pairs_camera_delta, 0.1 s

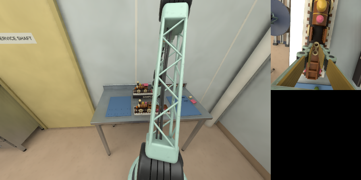R 203 146 981, -1 83 56, -4 -56 83, 19. Base. Camera 1691, 0 -82 -57

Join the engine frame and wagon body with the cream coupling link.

position x=+0 y=+3 z=+2 rotation rx=+0.2 ry=+0.1 rz=-0.2 grip=-5 | base forward=+0 left=+0 turn_left=+0.0
